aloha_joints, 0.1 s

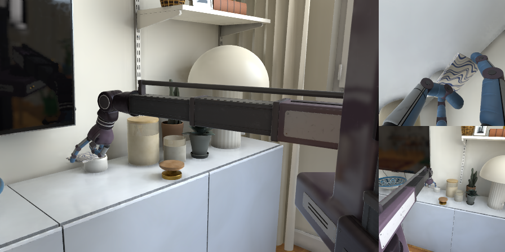R joints -56 212 207 0 -65 1, 585 801 71, 24 35 -91, 51 75 42, 94, tips 0 26 97, 63 35 149, -59 33 149. Torso joints 466. Camera -589 493 441, 98 -3 -20, -3 -100 1
[-0.983, 0.212, 0.207, -0.006, -1.137, 0.012, 0.66, 0.000, 0.026, 0.097, 0.063, 0.035, 0.149, -0.059, 0.033, 0.149, 0.466]

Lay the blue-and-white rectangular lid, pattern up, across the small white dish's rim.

[-0.944, 0.225, 0.221, -0.042, -1.140, 0.097, 0.56, 0.000, 0.027, 0.097, 0.058, 0.034, 0.150, -0.053, 0.031, 0.150, 0.465]
